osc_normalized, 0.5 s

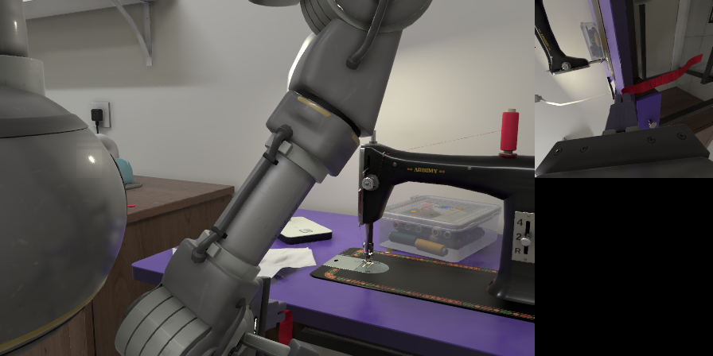R 347 -73 21, 90 32 -29, -27 -10 -96, 2. Camera -76 -469 283, 72 68 -16, 69 -73 -1

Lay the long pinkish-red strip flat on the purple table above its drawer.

[0.141, 0.071, 0.546, -0.090, 0.171, 0.194, 1.00]
